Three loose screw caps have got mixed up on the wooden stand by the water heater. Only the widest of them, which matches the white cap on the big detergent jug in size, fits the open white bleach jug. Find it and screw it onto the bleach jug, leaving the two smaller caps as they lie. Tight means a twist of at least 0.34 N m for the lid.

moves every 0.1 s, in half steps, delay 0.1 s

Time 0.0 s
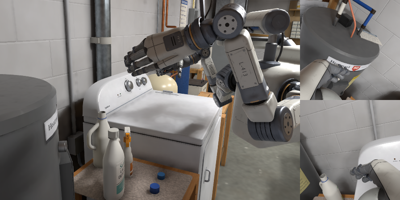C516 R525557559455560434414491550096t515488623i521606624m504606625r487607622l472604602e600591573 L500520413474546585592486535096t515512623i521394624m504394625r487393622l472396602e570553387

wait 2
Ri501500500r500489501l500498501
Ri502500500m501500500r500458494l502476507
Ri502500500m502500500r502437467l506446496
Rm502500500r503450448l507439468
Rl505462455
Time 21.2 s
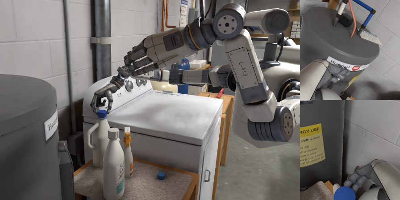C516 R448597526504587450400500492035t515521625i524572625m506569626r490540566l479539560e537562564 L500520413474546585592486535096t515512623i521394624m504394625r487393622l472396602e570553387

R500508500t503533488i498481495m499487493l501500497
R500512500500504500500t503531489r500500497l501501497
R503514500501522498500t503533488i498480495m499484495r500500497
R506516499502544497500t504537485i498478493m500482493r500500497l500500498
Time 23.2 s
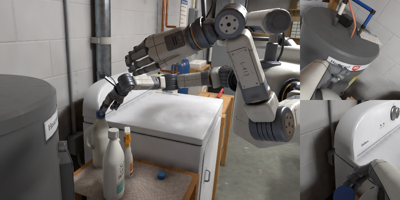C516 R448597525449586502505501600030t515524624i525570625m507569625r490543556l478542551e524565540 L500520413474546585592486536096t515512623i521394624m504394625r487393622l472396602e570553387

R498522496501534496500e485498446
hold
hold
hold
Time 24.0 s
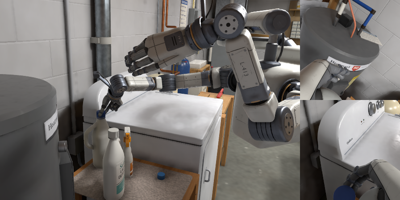C516 R449597525451587510520500598033t515522624i525571626m507569625r490543556l478542551e522564534 L500520413474546585592486535096t515512623i521394624m504394625r487393622l472396602e570553387

R499506502500494500500t500496500i500505500m500506500
R499504502500484500500t500488499i499512499m500514500r500498504l501499504
R500500507500462500500t500489500i499508500m500511501r500499504l500499503
R498498509500440500500t500492500i499504500m499504500r500498507l501498505
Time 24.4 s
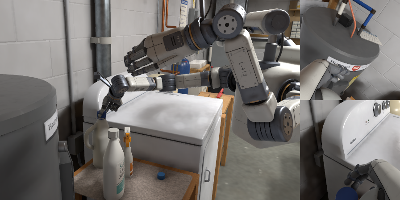C516 R448598525450587503506500600054t515512624i525581625m507581625r490541559l478541553e523565540 L500520413474546585592486535096t515512623i521394624m504394625r487393622l472396602e570553387

R498498509499428502500t500500501i499499500l500499503
R500498507499426502500t500503500r500500503l500500503e547488590
R500498507499426502500r500500502l500500503
R498500506500424500500t500502500r500500502l501500502
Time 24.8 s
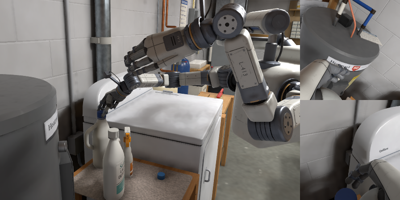C516 R448597526456587477453500588053t515513624i524580625m506580625r490541564l478540557e533563559 L500520413474546585592486535096t515512623i521394624m504394625r487393622l472396602e570553387

R496498505500424500500
R496498505499428502500r500500502l501500501
R494498505499430502500
R494498505499434502500
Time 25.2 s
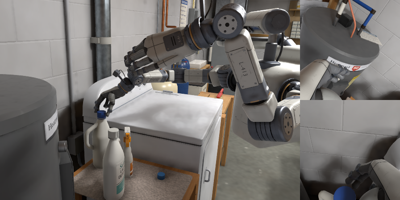C516 R448598526476587457414501550052t515513624i524580625m506580625r490541566l479539559e541561569 L500520413474546585592486535096t515512623i521394624m504394625r487393622l472396602e570553387

R492498504499438502500
R492498504499440502500
R494498501500446503500
R498500499500468503500
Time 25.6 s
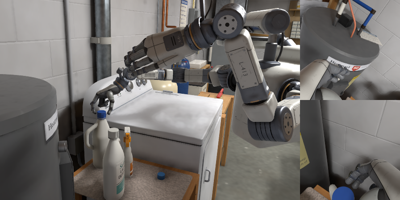C516 R448597527494587450401501514052t515513624i524580625m506580625r490541566l479539559e540561568 L500520413474546585592486535096t515512623i521394624m504394625r487393622l472396602e570553387

hold
hold
hold
R502502497t500508500i500492500m500492500
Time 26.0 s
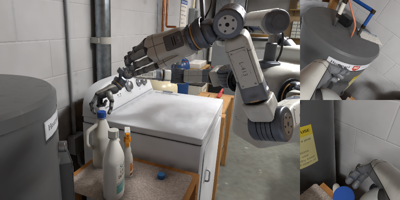C516 R448597527498587450400500504052t515513624i524580625m506580625r490541566l479539559e539562566 L500520413474546585592486535096t515512623i521394624m504394625r487393622l472396602e570553387

R506504492t500512500i500488500m500488500
R505504494t500511500i500488500m500489500
Rt500510500i500494500m500489500
Rt500507498m500498499r500500499
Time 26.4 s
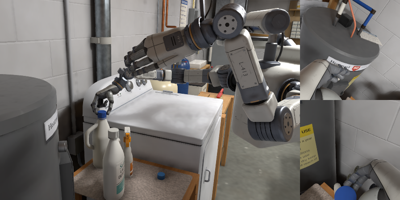C516 R448598526497587450400500505034t515521625i524571626m506570626r490541566l479539559e539562567 L500520413474546585592486535096t515512623i521394624m504394625r487393622l472396602e570553387

Rt502525492i498489497m500491496r500500497l500500498
R500508500t504540483i497480493m499483491
R501514498500504500500t505543481i497477492m499480491r500500497l500500497
R504516498501522498500t505542481i497474492m499478491r500500497
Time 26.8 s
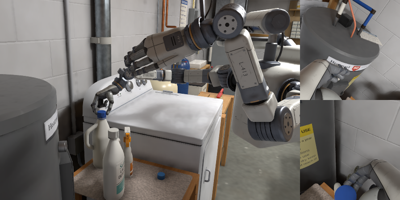C516 R448598526496586450400499506031t515525624i524571625m505570624r490540563l479540557e540562567 L500520413474546585592486535096t515512623i521394624m504394625r487393622l472396602e570553387

R504518498502540497500r500500497l501501498
R505518496501548496500r500500497l501501498
R506520495501550496500r500500497l500501498
R506520495501552496500e497498498
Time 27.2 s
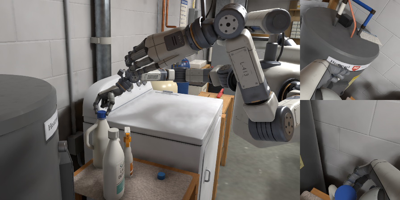C516 R449598526483586453406499533031t515525624i525571626m505569625r490541560l479540555e542561569 L500520413474546585593486535096t515512623i521394624m504394625r487393622l472396602e570553387

R505520494501552496500t505542480i496475491r500501497l500500498
R504520495501552496500
R504520495501548496500l500501498
R501520496501530496500
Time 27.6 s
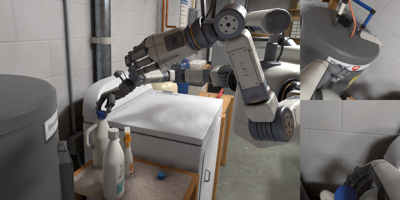C516 R449598525464586464428499569031t515524624i524570625m505569624r490541557l478541552e539561567 L500520413474546585592486535096t515512623i521394624m504394625r487393622l472396602e570553387

R500520497501512496500r499501499l500501499
hold
hold
hold
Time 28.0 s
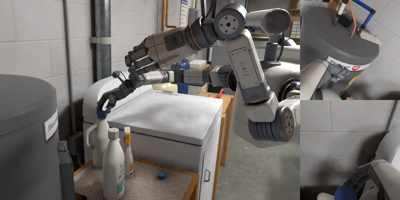C516 R449598525463586466431499573031t515524624i524570625m505569624r490542556l478542551e538562565 L500520413474546585592486535096t515512623i521394624m504394625r487393622l472396602e570553387

Le512494487
Le524488475
Re500508497 Le528484473
Re500510497 Le529480474
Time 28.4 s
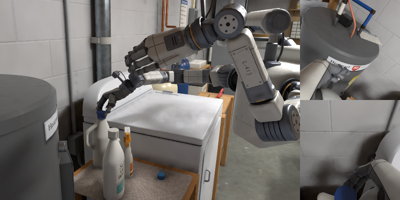C516 R449598525463586466431499573031t515524624i524570625m505569624r490542556l478542551e538562565 L500520413474546585593486535096t515512623i521394624m504394625r487393622l472396602e574551383

Re498498499 Le528478476
L497500500e528480479
Le527474480
R500496500500500497500 L492510517502498501500
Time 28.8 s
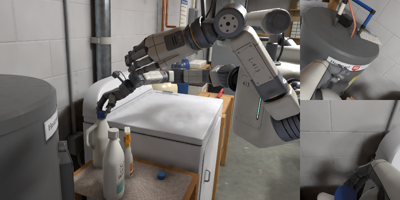C516 R449598525463586466431499573031t515524624i524570625m505569624r490542556l478542551e538561565 L500520413474546585593486535096t515512623i521394624m504394625r487393622l472396602e580546378

R500456500 L484528541502494504500e512516491
R496416499 L479544564505492506500
R500386497 L482550577507492508500
R503384500 L485554584506490509500
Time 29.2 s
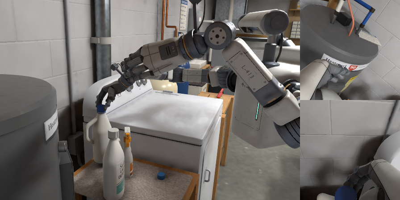C516 R449587525464587466432501573031t513524624i524570625m504569625r490542556l478542551e537560565 L496526423469543585591488539096t515512623i521394624m504394625r487393622l472396602e582550377

R500392500 L484556585506490509500
R500392500t508543481r500501499e482464481 L482558587507490508500
R500396500e481464478 L486556582507490508500
R500394500e479460472 L486560585507492508500
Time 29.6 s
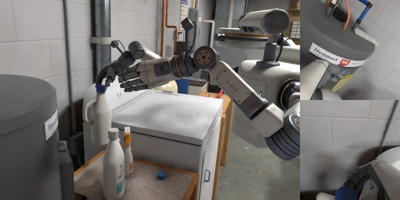C516 R449561525464587465432501573031t513524624i524570625m504569625r490543556l478542551e532551560 L492540444459536584588493546096t515512623i521394624m504394625r487393622l472396602e578560380

R500396500502498501500e482456471 L486560585507492508500
R503396500502494501500 L485558584507490508500
R507398498500488503500 L486556582506488509500
R520414493499480502500 L485558584506488509500
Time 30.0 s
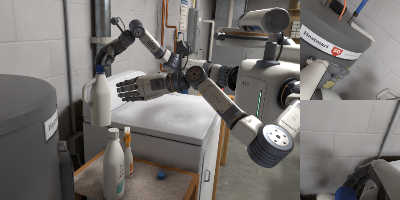C516 R449540525466587464428500570031t513524624i524570625m504569625r490543556l478542551e529542554 L488553463451530582585496552096t515512623i521394624m504394625r487393622l472396602e571571391

R542438484499472502500 L484558585507488510500
R560464477500472500500t509543480i496475491m501479491 L484556585507490510500e478552573
R565482474500478500500 L485556584506490509500e483544572
R558492476500486500500 L487556580e486540575
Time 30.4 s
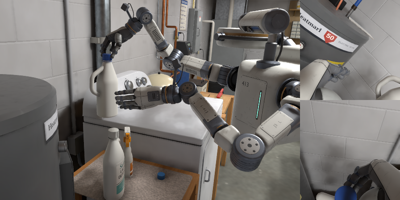C516 R459531521472587459417500556031t515524624i523570625m505569625r490543556l478542551e530539555 L484563479444523580582499557096t515512623i521394624m504394625r487393622l472396602e567580403

R544496481500492500500 L488554576502496501500e492534571
R528498489500494500500 L487546568e490514557
Rt502544480 L485534556e483488540
L478526553e476470535
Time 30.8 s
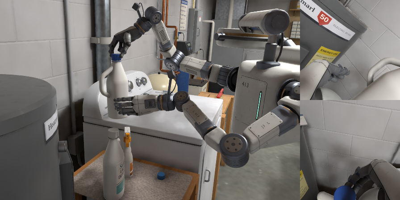C516 R467531517475587458414500551031t518523624i521571625m505568625r490543556l478542551e532541558 L481575496442521579580499559096t515512623i521394624m504394625r487393622l472396602e563586419

L468520556e470460543
L459518562e471454556
R502496501 L455516564e476456569
L460514557e487468570
